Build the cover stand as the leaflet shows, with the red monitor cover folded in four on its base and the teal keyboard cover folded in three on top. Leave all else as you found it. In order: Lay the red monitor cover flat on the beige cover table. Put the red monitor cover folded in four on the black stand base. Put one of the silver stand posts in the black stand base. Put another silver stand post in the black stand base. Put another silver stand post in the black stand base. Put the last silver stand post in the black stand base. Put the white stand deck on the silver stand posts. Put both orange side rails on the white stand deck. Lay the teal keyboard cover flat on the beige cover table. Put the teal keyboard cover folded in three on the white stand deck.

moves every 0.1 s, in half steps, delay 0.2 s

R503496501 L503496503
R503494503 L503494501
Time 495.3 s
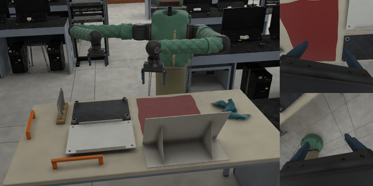C527 R417706768500600500402500518110e361669880 L513689651500600500402500518110e623650714

R503488503e499492489 L503488501e481498498
R503478501e499480489 L503478503e483488497
R503468501e499470489 L503468503e484476499
R503458503e499464489 L503460503e481470498
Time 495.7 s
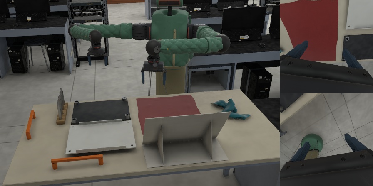C527 R417704768500600500402500518110e361669880 L513688651500600500402500518110e623649714

R502448504e499458489 L501450502e479464498
R501444502e499454487 L501444502e479460498
R503442501e499452487 L503442503e479456498
R503450501e499456487 L503450503e482460499
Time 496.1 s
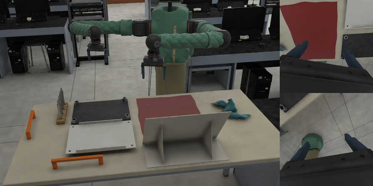C527 R417696768500600500402500518110e361661880 L513679651500600500402500518110e623641714

R503452501e499460487 L503454503e481464498
R503456501e499460489 L503456501e481468498
R503452501e499456489 L503452501e481462498
R503452503e499456489 L503452503e481462498
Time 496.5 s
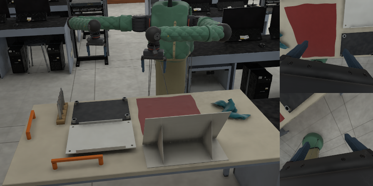C527 R417685768500600500402500518110e361652879 L513669651500600500402500518110e623631714

R503452503e499456489 L503450503e481462498
R503452503e499454489 L503452503e481462498
R503450501e499454489 L503452503e479462498
R503454501e499458487 L503456503e479464498
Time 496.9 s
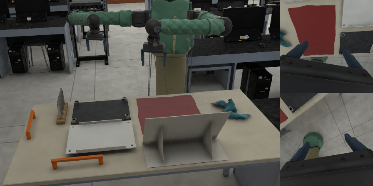C527 R417676768500600500402500518110e361642879 L513659651500600500402500518110e623622714

R503456501e499462487 L501456502e479466498
R502456504e499462489 L501456502e479468498
R502458504e499460489 L503458503e481468498
R503456503e499460487 L503458503e481466498
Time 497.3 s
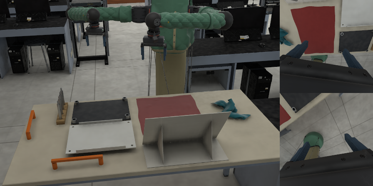C527 R417667768500600500402500518110e361633879 L513650651500600500402500518110e623613714

R504452500e499456487 L503452503e479462498
R503454501e499456487 L503452503e479464498
R503454501e499460487 L503456503e479466498
R503460503e499464487 L503460503e479470497
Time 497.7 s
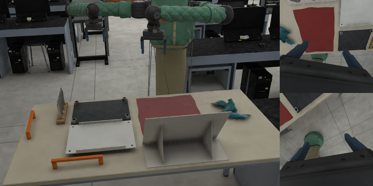C527 R417658768500600500402500518110e361624879 L513641651500600500402500518110e623604714

R503456503e499460487 L503456501e479466497
R503454503e499456489 L503454501e479464497
R503456503e499454489 L503458503e479462498
R503466503e499458489 L504466505e481468498
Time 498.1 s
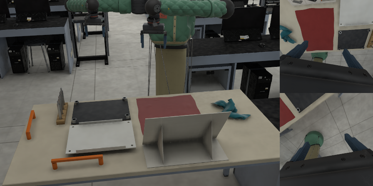C527 R417649768500600500402500518110e361616880 L513633650500600500402500518110e623595714

R503474501e499474487 L503476503e479484497
R503484501e499488487 Le477496497
hold
hold
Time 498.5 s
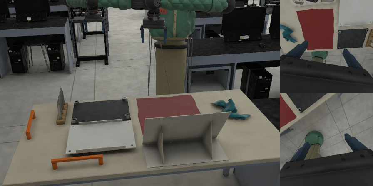C527 R417643768500600500402500518110e361607880 L514627651500600500402500518110e624587714

hold
hold
hold
B501498501
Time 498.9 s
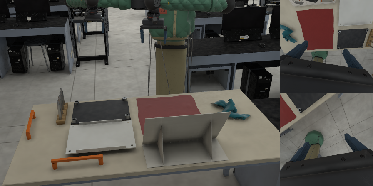C527 R417643768500600500402500518110e361607880 L513627650500600500402500518110e623587714

B504494503
B507488506
B511482509
B515477512
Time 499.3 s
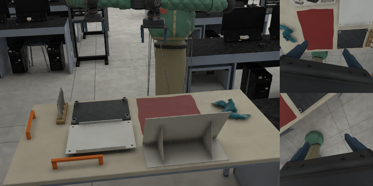C527 R417643767500600500402500518110e360607879 L514626650500600500402500517110e623587713

B518471515
B521466518
B524462520
B526459521
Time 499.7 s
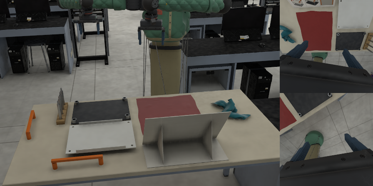C527 R408643756500600500401500514110e349607868 L510627643500600500401500514110e617587712

B528456523
B530454524
L503496503 B531452525
R503496503 B531451525
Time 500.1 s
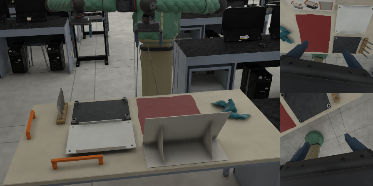C527 R397643739500600500400500507110e332607847 L506627632500600500400500507110e609587708

B530452525
B530453525
B529455523
B527457522
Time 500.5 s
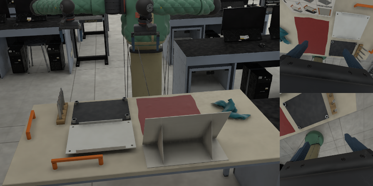C527 R385644718500600500400500500110e312607821 L501627620500600500400500500110e599587703

B525460521
B523464519
B520469516
B516475513
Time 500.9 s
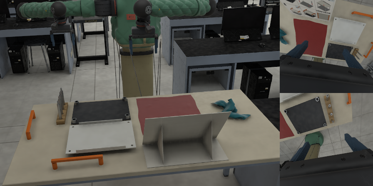C527 R377643699500600500400500493110e297607796 L499627609500600500400500493110e592587698

B513479510
B508486507
B505492504
hold
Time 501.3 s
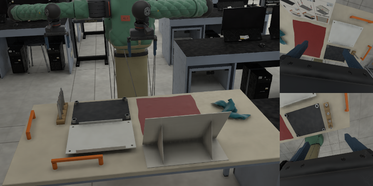C527 R372643688500600500401500490110e287607781 L497627602500600500401500490110e587587694

hold
hold
hold
hold
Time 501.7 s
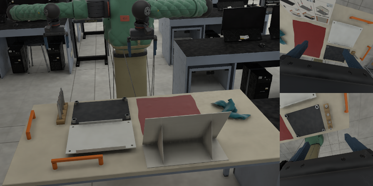C527 R372643687500600500401500489110e286607778 L498626602500600500401500489110e586587693

hold
hold
hold
hold
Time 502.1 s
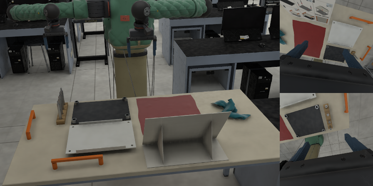C527 R371643687500600500401500490110e286607778 L497627601500600500401500489110e585587693

R516504501500496500460 L512506512500504500460
R530514497500490500460 L523520520500512500460
R554530493500480500460 L540540534500522500460
R575542490500472500500 L557556547500528500460
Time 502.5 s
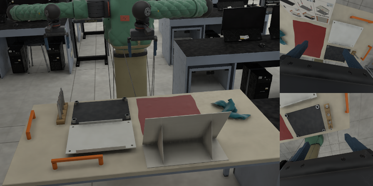C527 R373644686500600500401500487110e286607777 L498628603501600500400501491110e586587693

R589550488500466500461 L567566555500534500470
R592552489498464501500 L569568559501536502500e569544530
R592552489498464501500 L567566559501536502500e566536533
R590554490500464500500e541512402 L568568561500536500500
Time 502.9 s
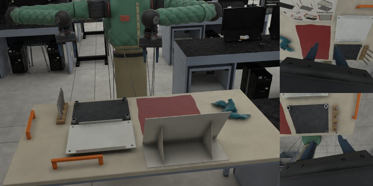C527 R389654684500600501406500467070e290608764 L510641612501600500401501514049e600595699

R590554490499466498500e546512404 L565568560500536500500
R589552488499466498500 L566568558500536500500
R589552488500464500500 L568570557502536499500
R593554486500464500500 L569570559502536499500
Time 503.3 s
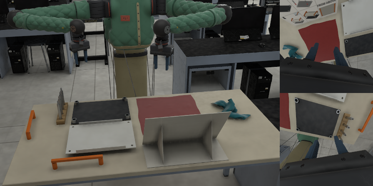C527 R408666681500600500418500443049e297610746 L524656624500600499408500540049e617601708

R593554488499464498500 L569570559501536502500
R593554488499464498500e572526407 L570570560501536502500
R592552489498464501500 L569568559500536500500e549530550
R590552490498466501500 L567568559500536500500
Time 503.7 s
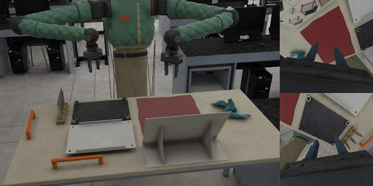C527 R427679677500600501436501424049e309615727 L539672636500600500422500563049e631610719

R591552487499466498500 L567568559500536500500
R592556489499464498500 L567572559500536500500
R593554486500464500500 L568570557500536500500
R591556487500464500500 L568570557500536500500e535522552
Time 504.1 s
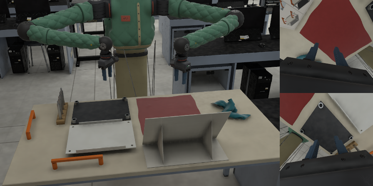C527 R446690674500600500457500410049e324620710 L553687648500600500441500581049e643616732

R587558489499466498500 L563572557500534500500
R583566488499468498500 L561576556500532500500
R575574490497474499500 L555580552500526500500
R568580491497478499500e580548463 L550582545500520500500
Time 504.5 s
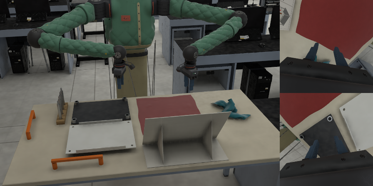C527 R466703671500600501482501402049e341628696 L567703659500600500464500593049e653620746

R564586490499480498500e578548469 L546586543500518500500
R561588489500482500500e578552473 L545588541499518498500
R559586490500482500500e578554477 L545586541499516498500
R557580494499484498500e573548482 L543580540500514500500
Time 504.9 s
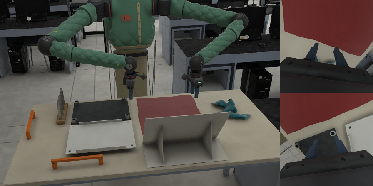C527 R481721668500600500498500400049e357637688 L578721668499600500479500598049e659626757

R541560494497488499500 L531558530500512500500
R525536497497492499500 L517534518500508500500
R508514498499496498500 L505512511
R501502502
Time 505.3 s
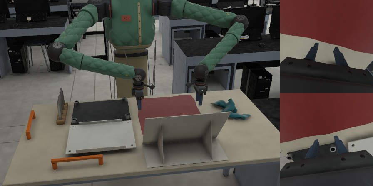C527 R492737666499600500509500400049e371646685 L586737675500600500489500599049e661630764

hold
L498496501
R498498501
hold
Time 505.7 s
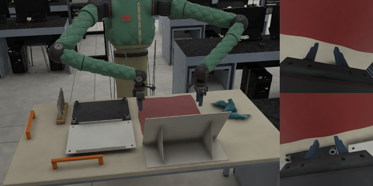C527 R493738666500600500510500401049e372647684 L587738676500600500490500599049e661631765

R496496502
R495494503 L496494502
hold
hold
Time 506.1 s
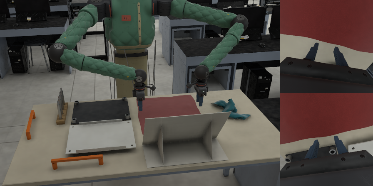C527 R492738666500600500510500400049e372647684 L587738676499600500490500599049e662631765

hold
R499514503 L496512502
R496532502 L496530502
R496554502 L495552503499502498500e483524473
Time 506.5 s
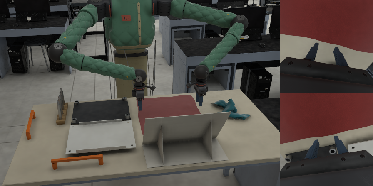C527 R492738666500600500510500400049e372647685 L587738676500600500490500599049e661631765

R496564502 L494564501e478530466
R496558502 L494558501e480528472
R496540502 L498540501
R499526503 L500526504
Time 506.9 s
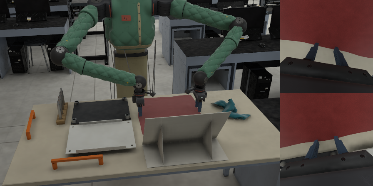C527 R492750666500600500510500400049e373653686 L586750676500600500491500600049e659635762

R499514503 L497514503
R497510503
hold
hold
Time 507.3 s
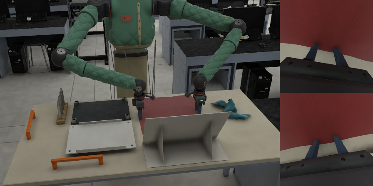C527 R492754666500600500510500400049e374656687 L586754676500600500491500600049e658637760

R497510503500500500490 L499508503500500500490
R497510503500500500490 L499508503500500500490
R497510503500500500490 L499508503500500500490
L497508503500500500490
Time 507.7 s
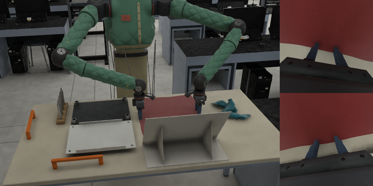C527 R492754666500600500510500400049e375656687 L586754676500600500491500600040e658638760

R497510503500500500490 L497508503500500500490
R497510503500500500490 L497508503500500500490
R497510503500500500490 L499508503500500500490
R497510503500500500490 L499508503500500500490
